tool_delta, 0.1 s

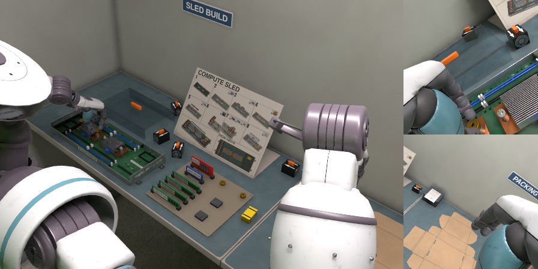R 266 602 614, 0 100 0, 67 0 75, 119, tips 21 -14 152, 30 130 154, 6 130 155. L -405 1072 1445, 0 100 0, -67 1 -75, 5, tips 21 -40 153, 24 -77 155, 9 -55 87. Base. Camera 1133, 1 60 80, 100 -2 0

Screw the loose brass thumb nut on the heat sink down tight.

R500500500t500500500i500500500 L500500501500500500495t499493498i503507498m500500500 B500500500
